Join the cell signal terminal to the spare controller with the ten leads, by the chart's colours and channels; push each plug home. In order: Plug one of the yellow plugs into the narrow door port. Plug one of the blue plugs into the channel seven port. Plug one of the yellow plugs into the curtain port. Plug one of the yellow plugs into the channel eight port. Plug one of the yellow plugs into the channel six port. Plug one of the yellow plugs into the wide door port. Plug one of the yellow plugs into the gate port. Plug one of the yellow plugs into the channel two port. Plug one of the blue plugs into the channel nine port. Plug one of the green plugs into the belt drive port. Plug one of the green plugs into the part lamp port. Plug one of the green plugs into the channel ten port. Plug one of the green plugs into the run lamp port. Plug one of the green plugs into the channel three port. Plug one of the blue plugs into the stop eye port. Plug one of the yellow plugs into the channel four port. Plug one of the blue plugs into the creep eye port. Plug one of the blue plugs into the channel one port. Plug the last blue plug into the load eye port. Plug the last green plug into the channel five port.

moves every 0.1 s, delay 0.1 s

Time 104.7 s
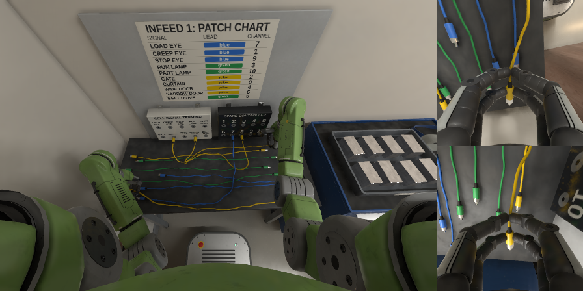C557 R563672363500600501474499596000t518492644i518506643m482510645r482488645e552626288 L408678313499600499473499404000t519507644i518494643m482489645r482511645e446636250 E500557

R458495498498473500500 L536486541501522499500
R458496499499473500500e485493500 L536487540501524499500e497497513
R458496499500473500500 L536489539501525499500
R459496498500473501500 L535491537500526499500
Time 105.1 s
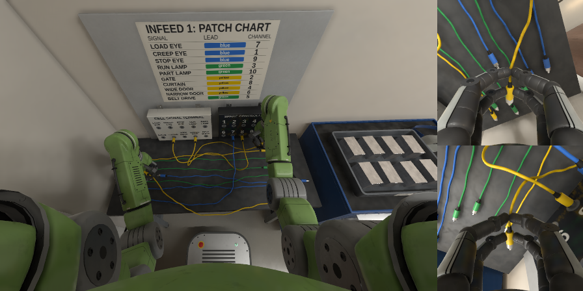C557 R545671362500600500439500579000t518492644i518506643m482510645r482488645e546625287 L423674329499600500442499418000t519507644i518494643m482489645r482511645e444634258 E500557

R459497498500473501500 L534493535500527499500
R459496499500474500500 L533494533501527499500
R459496500500474500500 L532494533501527499500
R459496500500473501500 L532494532501527499500
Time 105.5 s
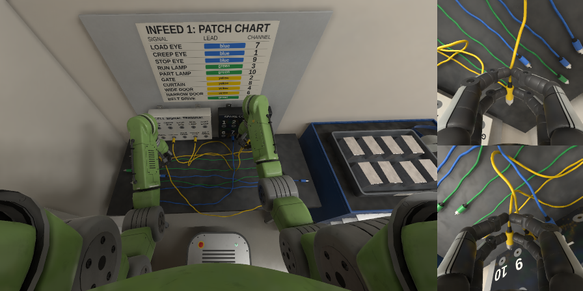C557 R528670363501600500413501550000t519492644i518505643m482510645r482488645e540623288 L437671344499600499416499446000t519507644i518494643m482489645r482511645e445630270 E500557

R459496499500473501500 L532494533501527499500
R459496498500474501500 L532494532501527500500
R461498499500475501500 L530496531501526500500
R470505501500479501500 L523504525501521499500
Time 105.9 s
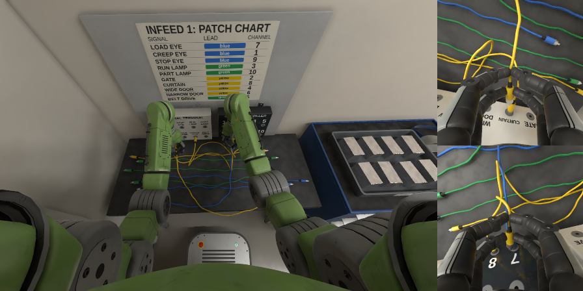C557 R509669363500600499400500510000t519492644i518505643m482510645r482488645e533621290 L452670359499600499401499485000t519507644i518494643m482489645r482511645e449626283 E500557

R480513502500485501500 L516512519501515499500
R490517503501491501500 L508516511501509500500
R496516503501495501500 L502516506501505500500
R500510501 L500510502
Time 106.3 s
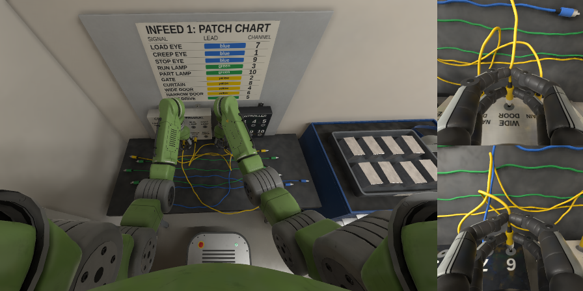C557 R505675364500600499400500497000t519492644i518505643m482510645r482488645e531621292 L455676363499600499400499497000t519507644i518494643m482489645r482511645e451626287 E500557

hold
L500500499
hold
hold
